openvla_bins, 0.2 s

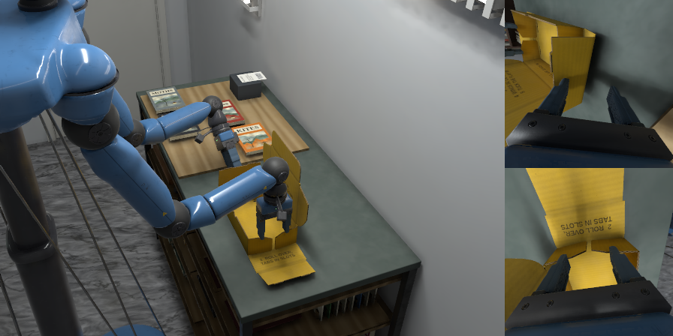R 63 187 1625, 0 81 59, -93 22 -30, 69. L -61 -3 1878, 35 94 1, -28 9 96, 67. Base. Camera 1189, 1 -81 -59

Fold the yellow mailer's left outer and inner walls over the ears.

128 128 128 128 128 128 188 139 143 103 112 132 123 182 128 128 128
